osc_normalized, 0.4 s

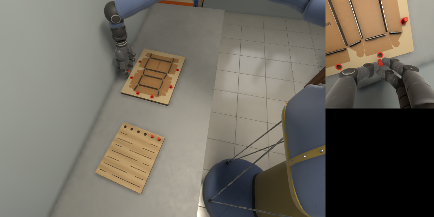R 906 -436 71, -1 11 -99, 41 91 9, 0, tips 0 -13 175, 15 14 179, -15 2 174. Base. Camera 495 258 904, 14 -48 -86, -97 -22 -4

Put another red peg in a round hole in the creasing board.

[-0.070, 0.046, -0.085, 0.007, -0.019, 0.000, 1.00, 0.000, 0.000, 0.000, 0.000, 0.000, 0.000, 0.000, 0.000, 0.000, 0.000, 0.000, 0.000]
